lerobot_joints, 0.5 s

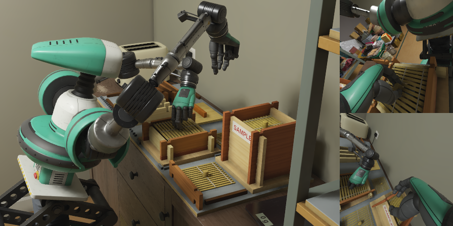R joints 11 133 44 82 140 -82 -8, 497 -248 379, -1 0 -100, 82 57 0, 31, tips 15 24 124, 24 70 125, 6 69 125, -10 40 66, -21 39 59. L joints 120 19 -84 85 134 -85 -66, 453 -61 112, -1 -1 -100, 70 72 -2, 10, tips 15 -34 124, 24 -59 125, 6 -59 125, -10 -43 56, -22 -42 51. Torso joints 97. Base. Camera -234 -1419 842, 39 82 -41, 90 -43 0
{"right_j1.pos": 10.6, "right_j2.pos": 132.9, "right_j3.pos": 44.5, "right_j4.pos": 82.5, "right_j5.pos": 140.4, "right_j6.pos": -82.2, "right_j7.pos": -8.1, "right_grip.pos": 32, "right_thumb_x.pos": 15.0, "right_thumb_y.pos": 23.8, "right_thumb_z.pos": 124.3, "right_index_x.pos": 23.6, "right_index_y.pos": 70.0, "right_index_z.pos": 125.5, "right_middle_x.pos": 5.9, "right_middle_y.pos": 69.3, "right_middle_z.pos": 125.3, "right_ring_x.pos": -10.1, "right_ring_y.pos": 39.9, "right_ring_z.pos": 66.0, "right_little_x.pos": -21.0, "right_little_y.pos": 39.0, "right_little_z.pos": 59.3, "left_j1.pos": 119.8, "left_j2.pos": 19.3, "left_j3.pos": -84.1, "left_j4.pos": 85.0, "left_j5.pos": 133.6, "left_j6.pos": -84.5, "left_j7.pos": -65.8, "left_grip.pos": 11, "left_thumb_x.pos": 14.8, "left_thumb_y.pos": -34.0, "left_thumb_z.pos": 123.7, "left_index_x.pos": 23.6, "left_index_y.pos": -59.0, "left_index_z.pos": 125.1, "left_middle_x.pos": 6.4, "left_middle_y.pos": -59.4, "left_middle_z.pos": 125.2, "left_ring_x.pos": -10.1, "left_ring_y.pos": -43.4, "left_ring_z.pos": 55.6, "left_little_x.pos": -22.0, "left_little_y.pos": -42.0, "left_little_z.pos": 50.9, "t1.pos": 97.5, "forward.pos": 0.0, "left.pos": 0.0, "turn_left.pos": 0.0}

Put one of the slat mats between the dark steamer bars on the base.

{"right_j1.pos": 10.6, "right_j2.pos": 132.9, "right_j3.pos": 44.5, "right_j4.pos": 82.5, "right_j5.pos": 140.4, "right_j6.pos": -82.2, "right_j7.pos": -8.1, "right_grip.pos": 32, "right_thumb_x.pos": 15.1, "right_thumb_y.pos": 23.7, "right_thumb_z.pos": 124.3, "right_index_x.pos": 23.6, "right_index_y.pos": 70.1, "right_index_z.pos": 125.5, "right_middle_x.pos": 5.9, "right_middle_y.pos": 69.4, "right_middle_z.pos": 125.4, "right_ring_x.pos": -10.3, "right_ring_y.pos": 40.1, "right_ring_z.pos": 65.5, "right_little_x.pos": -20.6, "right_little_y.pos": 39.0, "right_little_z.pos": 59.2, "left_j1.pos": 118.4, "left_j2.pos": 19.4, "left_j3.pos": -84.6, "left_j4.pos": 85.5, "left_j5.pos": 132.7, "left_j6.pos": -83.9, "left_j7.pos": -66.1, "left_grip.pos": 0, "left_thumb_x.pos": 15.9, "left_thumb_y.pos": -43.5, "left_thumb_z.pos": 120.7, "left_index_x.pos": 22.4, "left_index_y.pos": -53.0, "left_index_z.pos": 123.0, "left_middle_x.pos": 6.3, "left_middle_y.pos": -55.3, "left_middle_z.pos": 123.6, "left_ring_x.pos": -10.4, "left_ring_y.pos": -43.0, "left_ring_z.pos": 55.6, "left_little_x.pos": -21.3, "left_little_y.pos": -41.2, "left_little_z.pos": 51.5, "t1.pos": 97.5, "forward.pos": -0.1, "left.pos": 0.0, "turn_left.pos": 0.0}
